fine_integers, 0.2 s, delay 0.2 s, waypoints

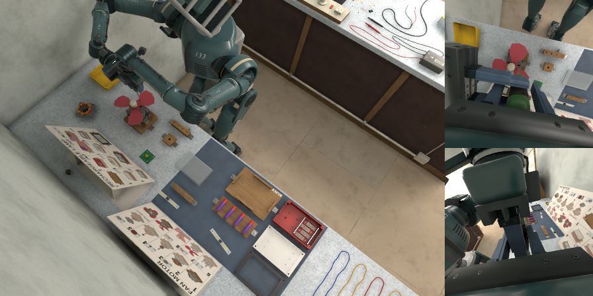R 395 -24 358, -17 96 -21, 98 18 1, 33. L 395 -25 339, 2 -15 -99, -17 97 -15, 52. Base. Camera 599 780 1422, -25 -31 -92, -77 64 0
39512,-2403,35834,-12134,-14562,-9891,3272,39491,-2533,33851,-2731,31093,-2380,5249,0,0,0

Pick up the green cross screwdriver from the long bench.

39560,-2476,35820,-12139,-14584,-9891,98,39457,-2567,33927,-2734,31092,-2386,98,2,-20,-1
